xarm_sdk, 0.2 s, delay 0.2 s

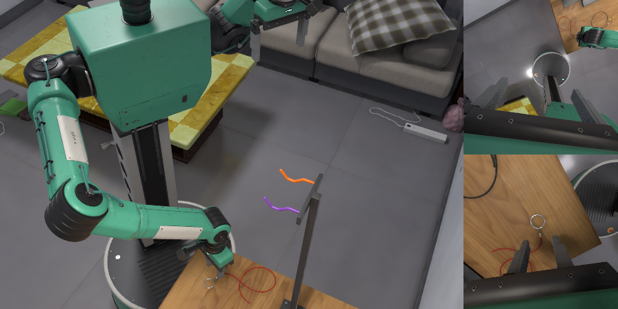R 490 -20 56, 1 0 -100, -99 -16 -1, 38. L 362 224 635, 0 0 -100, 0 -100 0, 110. Camera 1123 -326 1279, -59 33 -73, 49 87 0
right.set_servo_cartesian([490.0, -20.5, 56.4, -179.3, -0.2, -80.9])
right.set_gripper_position(297)
left.set_servo_cartesian([362.0, 223.5, 635.1, 179.9, 0.1, 0.0])
left.set_gripper_position(850)

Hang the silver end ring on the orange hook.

right.set_servo_cartesian([489.4, -15.8, 32.0, -179.6, -0.2, -81.0])
right.set_gripper_position(102)
left.set_servo_cartesian([362.1, 223.4, 635.1, 180.0, 0.0, 0.0])
